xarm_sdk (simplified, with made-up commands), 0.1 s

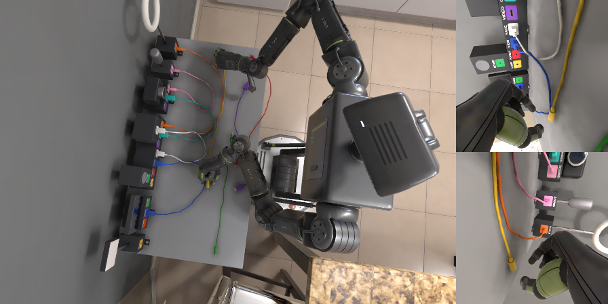R 444 -424 43, 31 -75 -59, 94 35 5, 13, tips 15 27 125, 15 66 125, 6 44 74, -10 40 66, -22 39 59. L 421 125 43, 2 81 -59, -100 0 -4, 13, tips 15 -27 124, 15 -67 125, 6 -43 74, -10 -40 66, -22 -40 59. Base. Camera 340 145 1131, 2 -14 -99, -99 -15 1
right.set_servo_cartesian([444.1, -423.5, 42.7, 175.5, 53.8, 106.8])
right.set_gripper_position(113)
right.move_thumb(14.8, 27.2, 124.7)
right.move_index(14.9, 66.4, 125.3)
right.move_middle(6.5, 43.6, 73.9)
right.move_ring(-9.8, 39.9, 65.7)
right.move_little(-21.5, 39.2, 59.3)
left.set_servo_cartesian([421.1, 124.7, 43.1, -176.1, 53.9, -86.7])
left.set_gripper_position(112)
left.move_thumb(15.4, -27.2, 124.3)
left.move_index(15.3, -66.6, 125.5)
left.move_middle(6.2, -43.2, 74.0)
left.move_ring(-9.6, -39.8, 65.6)
left.move_little(-21.5, -39.6, 59.1)
base.move(0.0, 0.0, 0.0)

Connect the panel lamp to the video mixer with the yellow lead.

right.set_servo_cartesian([445.3, -420.7, 29.5, 175.7, 54.0, 106.1])
right.set_gripper_position(31)
right.move_thumb(15.3, 33.1, 123.2)
right.move_index(15.4, 61.5, 123.8)
right.move_middle(6.4, 43.7, 73.8)
right.move_ring(-9.8, 40.3, 65.2)
right.move_little(-21.3, 39.2, 59.4)
left.set_servo_cartesian([417.5, 124.2, 29.8, -176.2, 53.9, -86.5])
left.set_gripper_position(116)
left.move_thumb(15.2, -27.3, 124.3)
left.move_index(15.0, -65.7, 125.4)
left.move_middle(6.1, -43.5, 73.9)
left.move_little(-21.3, -39.5, 58.9)
